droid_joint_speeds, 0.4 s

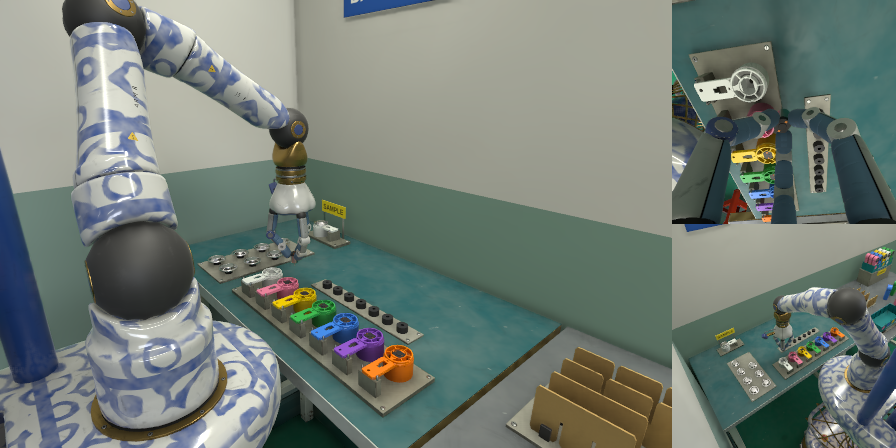R joints -86 32 -70 118 37 56 35, 396 191 88, 1 0 -100, 78 -63 0, 13, tips 0 -14 146, 11 7 146, -14 8 146. Torso joints 457. Base. Camera -41 -468 416, 61 73 -32, 77 -64 -1

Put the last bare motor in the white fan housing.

[-0.12, -0.22, 0.26, 0.10, -0.25, -0.16, -0.85, 1.00, 0.000, 0.000, 0.000, 0.000, 0.000, 0.000, 0.000, 0.000, 0.000, 0.001, 0.000, 0.000, 0.000]
